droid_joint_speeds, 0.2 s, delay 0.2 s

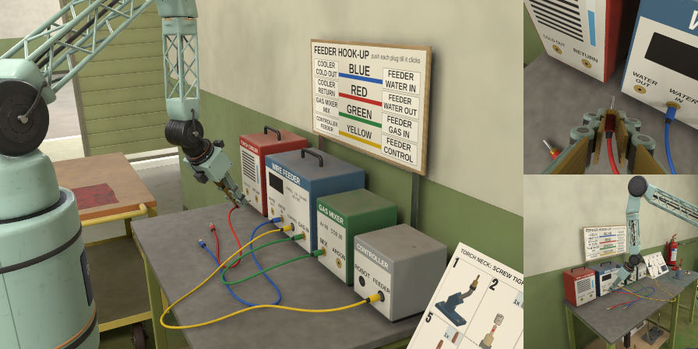R joints -39 58 128 13 -41 4, 658 441 120, 54 24 -81, 38 -92 -2, 16. Torso joints 350. Camera 117 -1075 726, 37 88 -31, 92 -40 -5

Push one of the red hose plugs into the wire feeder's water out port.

[-0.08, 0.12, -0.31, 0.85, 0.21, -0.13, 1.00, 0.000]
